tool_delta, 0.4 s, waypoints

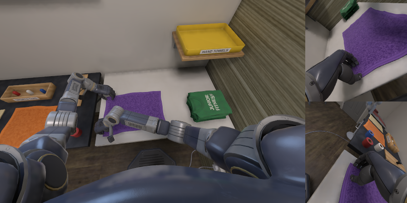R -287 687 175, -2 100 0, -99 -2 -11, 30, tips 15 25 125, 21 69 126, 4 69 125, -12 69 121, -28 72 110. L -319 689 420, 2 100 0, -99 2 -11, 29, tips 15 -25 124, 21 -69 125, 4 -69 125, -13 -69 121, -27 -71 109. Base. Head -6 60. Camera 1511, 0 87 50, 100 0 0

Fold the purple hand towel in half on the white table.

R501500508500500500500t500500500i500500500m500500500r500500500l500500500 L500500508500500500499t500500500i500500500m500500500r500500500l500500500 B500500500
